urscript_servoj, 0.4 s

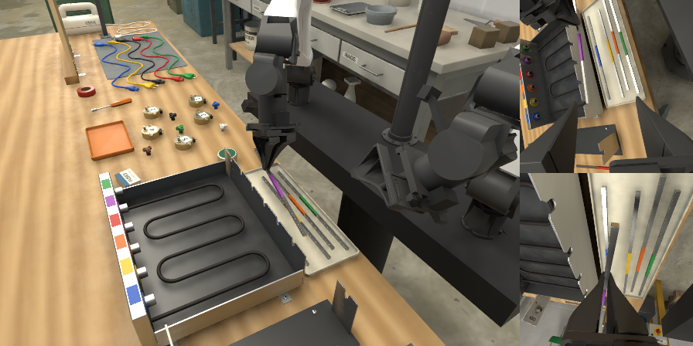R joints 45 12 112 30 82 -34, 337 -27 897, 22 41 -88, -97 20 -15, 5. L joints -8 -28 136 54 56 66, 265 197 987, 33 -53 -78, -84 22 -50, 75. Camera 660 512 1363, -39 -69 -61, -87 50 -1
servoj([0.7795, 0.2035, 1.9527, 0.5195, 1.4287, -0.5908]) # right
rq_move(238) # right
servoj([-0.1333, -0.4928, 2.3723, 0.9477, 0.9708, 1.1591]) # left
rq_move(0) # left

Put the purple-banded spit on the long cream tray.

servoj([0.7866, 0.2873, 2.0383, 0.3895, 1.4081, -0.7212]) # right
rq_move(255) # right
